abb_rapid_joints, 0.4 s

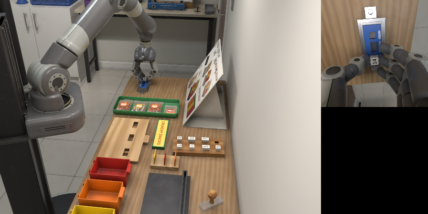R joints -28 48 22 84 -34 61 -112, 511 436 829, -4 2 -100, -86 50 5, 16, tips 0 -21 176, 30 17 178, 0 18 178, -30 17 178. Torso joints 701. Camera 151 -1138 1603, 24 83 -51, 96 -27 0
MoveAbsJ [-28.3,48.0,22.0,84.0,-33.9,61.4,-112.0], vmax, fine, tool0;
g_MoveTo 15.8;
Set_thumb [0.0,-20.7,175.6];
Set_index [30.3,16.8,177.8];
Set_middle [0.0,18.4,178.0];
Set_ring [-30.3,16.8,177.8];
Set_torso [701.4];

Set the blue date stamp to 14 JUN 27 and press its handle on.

MoveAbsJ [-28.4,48.2,22.0,84.0,-33.9,61.1,-111.8], vmax, fine, tool0;
g_MoveTo 0.9;
Set_thumb [0.0,-19.4,174.7];
Set_index [30.3,16.7,177.8];
Set_middle [0.0,15.9,177.2];
Set_ring [-30.3,16.7,177.8];
